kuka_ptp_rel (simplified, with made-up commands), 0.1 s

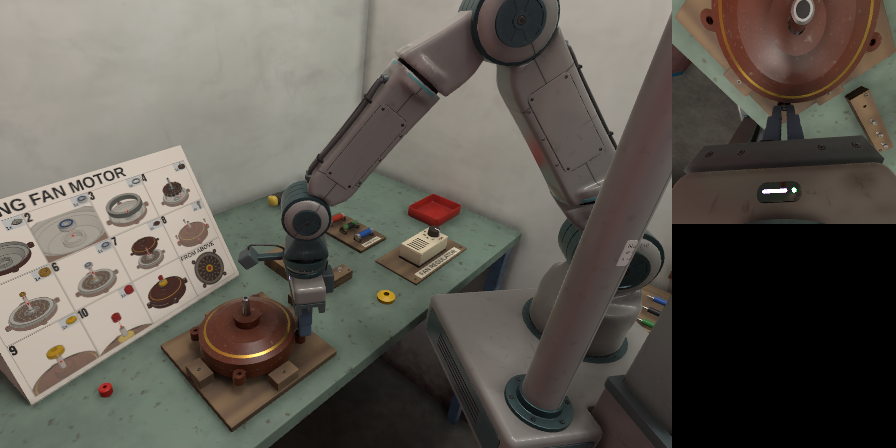R joints -74 31 9 113 -7 36 -6, 128 458 66, -1 0 -100, 100 6 -1, 7. Torso joints 514. Camera -415 515 590, 85 -16 -51, -16 -99 5

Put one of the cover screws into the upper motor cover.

PTP_REL {A1 -2.00, A2 -0.02, A3 -2.27, A4 -0.11, A5 1.81, A6 0.08, A7 7.61}
GRIP(0.4)
